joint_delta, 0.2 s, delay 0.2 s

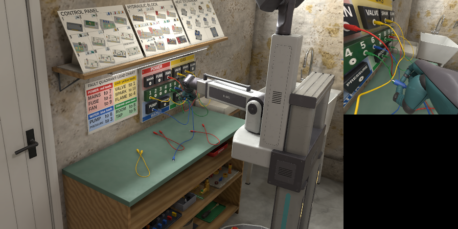R joints 17 89 57 -34 -61 102, 660 -273 209, 51 -1 -86, -14 -99 -7, 0, tips 19 35 105, 19 57 103, 7 33 70, -8 29 65, -17 31 57. Torso joints 688. Base. Camera -467 1754 1027, 48 -80 -37, -85 -52 2

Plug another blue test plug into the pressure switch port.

R507475577524532472501t500505496i501493496m500500500r500500499l501500501 B500500500
